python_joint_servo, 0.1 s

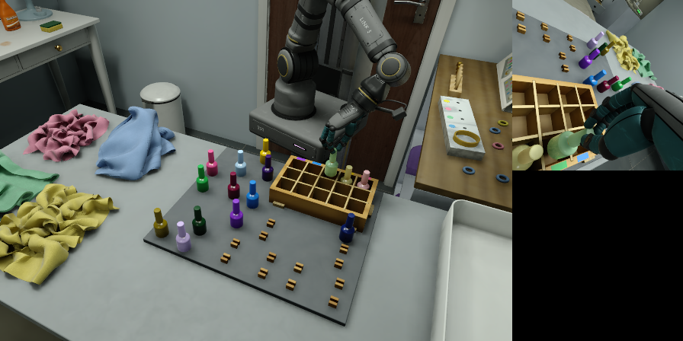R joints -66 8 4 114 -38 75 121, 274 275 923, 0 -4 -100, 82 -57 2, 6, tips 13 31 104, 20 49 104, 6 51 105. Torso joints 472. Base. Camera 948 589 1439, -59 -50 -64, -65 76 1
arm.servo_j([-1.155, 0.145, 0.070, 1.990, -0.669, 1.304, 2.104])
arm.gripper.move(0.006)
arm.move_thumb(0.013, 0.031, 0.104)
arm.move_index(0.020, 0.049, 0.104)
arm.move_middle(0.006, 0.051, 0.105)
torso.move(0.472)
base.move(0.000, 0.000, 0.000)

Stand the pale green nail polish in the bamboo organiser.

arm.servo_j([-1.157, 0.213, 0.072, 2.022, -0.695, 1.242, 2.162])
arm.gripper.move(0.000)
arm.move_thumb(0.013, 0.043, 0.100)
arm.move_index(0.019, 0.044, 0.103)
arm.move_middle(0.005, 0.044, 0.102)
